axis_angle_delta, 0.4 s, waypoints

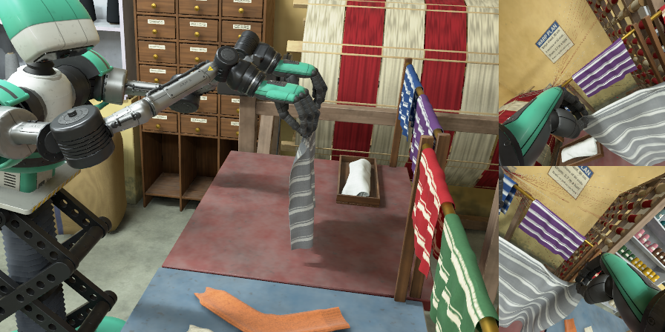R 726 -92 1139, 42 -2 -91, 90 -5 42, 0, tips 14 43 122, 21 56 125, 4 56 125, -13 52 122, -28 54 109. L 729 118 1137, 41 5 -91, -91 -8 -41, 0, tips 15 -42 122, 21 -56 125, 4 -57 124, -12 -52 122, -28 -54 109. Base. Camera 797 -1200 1513, -15 91 -39, 98 18 3

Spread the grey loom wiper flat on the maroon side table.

right position: -0.1 0.0 0.0; rotation: 0.43 -0.84 -0.32 0.1; thumb: 0.2 0.5 -0.2; index: 0.0 -0.4 -0.2; middle: 0.0 -0.1 -0.1; ring: 0.0 0.0 0.0; little: 0.0 0.0 0.0
left position: -0.1 0.0 0.0; rotation: 0.41 -0.32 0.85 0.1; gripper: 0.0; thumb: 0.1 -0.4 -0.1; index: -0.1 0.4 -0.1; middle: 0.0 0.1 -0.1; ring: 0.0 0.0 0.0; little: 0.0 -0.1 0.0
base: 0.0 0.0 0.0
